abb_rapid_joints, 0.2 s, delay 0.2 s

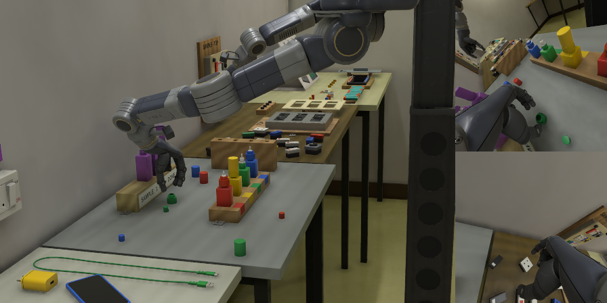R joints 64 99 -111 96 58 -53 77, 539 -371 170, 0 1 -100, 88 -48 0, 47, tips 15 4 124, 15 89 125, 6 43 74, -10 40 66, -22 39 60. L joints 26 70 -90 44 114 -78 -99, 540 132 53, 0 0 -100, 34 94 0, 38, tips 15 -20 124, 23 -73 126, 6 -73 125, -10 -40 66, -21 -39 60. Torso joints 597. Base. Camera -116 1641 576, 30 -92 -26, -95 -30 -4
T_ROB_R: MoveAbsJ [63.7,98.8,-110.7,95.7,58.1,-53.4,77.4], vmax, fine, tool0;
T_ROB_R: g_MoveTo 47.0;
T_ROB_R: Set_thumb [15.2,4.4,124.0];
T_ROB_R: Set_index [14.8,89.3,125.3];
T_ROB_R: Set_middle [6.4,43.4,74.4];
T_ROB_R: Set_ring [-9.7,39.9,66.2];
T_ROB_R: Set_little [-21.6,38.7,59.7];
T_ROB_L: MoveAbsJ [26.2,69.6,-90.4,44.4,113.7,-78.2,-98.9], vmax, fine, tool0;
T_ROB_L: g_MoveTo 38.0;
T_ROB_L: Set_thumb [15.4,-20.1,124.2];
T_ROB_L: Set_index [23.1,-72.7,125.6];
T_ROB_L: Set_middle [6.1,-73.5,125.1];
T_ROB_L: Set_ring [-9.7,-40.3,65.7];
T_ROB_L: Set_little [-21.5,-39.1,59.7];
Set_torso [596.5];
Set_base [0.0,0.0,0.0];

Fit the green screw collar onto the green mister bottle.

T_ROB_R: g_MoveTo 46.5;
T_ROB_R: Set_thumb [14.9,5.2,124.3];
T_ROB_R: Set_index [14.8,89.2,124.9];
T_ROB_R: Set_middle [6.4,43.5,74.6];
T_ROB_R: Set_ring [-10.0,40.0,65.8];
T_ROB_R: Set_little [-21.4,38.7,59.7];
T_ROB_L: MoveAbsJ [24.9,68.2,-90.1,41.6,113.3,-77.7,-100.8], vmax, fine, tool0;
T_ROB_L: g_MoveTo 28.7;
T_ROB_L: Set_thumb [15.4,-28.1,123.2];
T_ROB_L: Set_index [23.1,-68.7,124.7];
T_ROB_L: Set_middle [6.1,-70.5,124.1];
T_ROB_L: Set_ring [-9.8,-40.2,65.1];
T_ROB_L: Set_little [-21.5,-39.1,57.6];
Set_base [0.1,0.0,0.0];
